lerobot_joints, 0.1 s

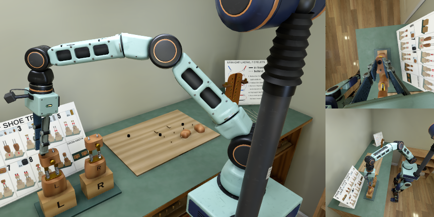R joints -27 44 31 61 -13 73 -48, 466 466 301, -4 18 -98, 98 18 0, 21. Torso joints 438. Base. Camera -308 594 811, 69 -55 -47, -61 -79 3
{"j1.pos": -27.1, "j2.pos": 43.7, "j3.pos": 31.0, "j4.pos": 61.0, "j5.pos": -13.1, "j6.pos": 73.3, "j7.pos": -47.7, "grip.pos": 15, "t1.pos": 437.9, "forward.pos": 0.0, "left.pos": 0.0, "turn_left.pos": 0.0}

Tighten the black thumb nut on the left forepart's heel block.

{"j1.pos": -28.0, "j2.pos": 48.5, "j3.pos": 34.5, "j4.pos": 53.3, "j5.pos": -17.4, "j6.pos": 81.5, "j7.pos": -69.0, "grip.pos": 15, "t1.pos": 437.9, "forward.pos": 0.0, "left.pos": 0.0, "turn_left.pos": 0.0}
